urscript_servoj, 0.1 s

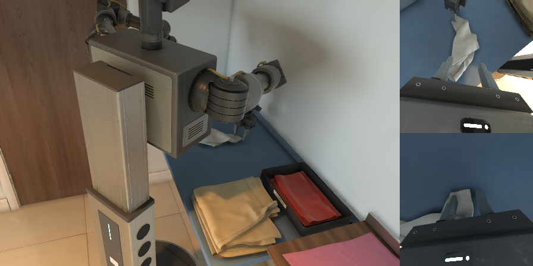R joints 83 -5 -128 56 -51 14 -18, 584 -40 25, 0 6 -100, -5 -100 -6, 43. L joints 98 53 -108 121 -47 6 77, 468 201 235, 8 -52 -85, -99 -15 0, 59. Torso joints 797. Base. Camera -611 -678 924, 67 49 -56, 62 -78 5
servoj([1.4402, -0.0888, -2.2315, 0.9836, -0.8870, 0.2450, -0.3146]) # right
rq_move(155) # right
servoj([1.7149, 0.9203, -1.8848, 2.1059, -0.8160, 0.1090, 1.3399]) # left
rq_move(118) # left
set_torso([0.797])
set_base([0.000, 0.000, 0.0000])

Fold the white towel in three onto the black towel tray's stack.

servoj([1.4331, -0.0925, -2.2352, 0.9719, -0.8837, 0.2474, -0.3193]) # right
set_base([0.000, 0.000, 0.0002])
